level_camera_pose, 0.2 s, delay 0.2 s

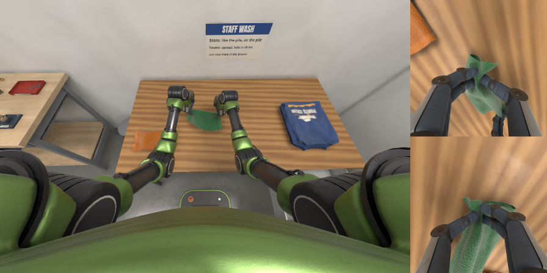R 96 771 570, 1 100 0, 43 0 -90, 0, tips 0 -8 142, 12 9 145, -12 9 145. L -100 719 559, 0 100 4, 47 -3 88, 2, tips 0 9 142, 12 -9 144, -12 -11 145. Base. Head 0 63. Camera 1663, 0 89 45, 100 0 0
R524693393501600500543500410000t500500500i500500500m500500500 L475680390500600504547497588002t500500500i500500500m500500500 B500500500 E500500

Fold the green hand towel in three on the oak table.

R525677388500600505548504412000t500517491i500487494m500486494 L475668383500600508551493586000t500483492i500512495m500514494
